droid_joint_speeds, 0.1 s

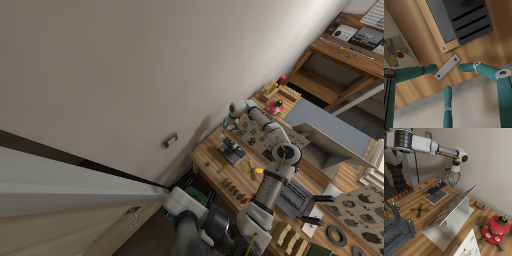R joints 110 6 -122 63 -61 73 116, 621 57 108, -1 -1 -100, -36 93 0, 44, tips 0 -29 200, 25 14 200, -25 14 200. Torso joints 317. Base. Camera 86 31 1023, 39 26 -88, 54 -84 0

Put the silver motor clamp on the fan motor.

[-0.24, -0.15, -0.09, -0.28, 0.01, -0.09, 0.35, 0.75, 0.000, 0.000, 0.000, 0.000, 0.000, 0.000, 0.000, 0.000, 0.000, 0.000, 0.000, 0.000, 0.00]
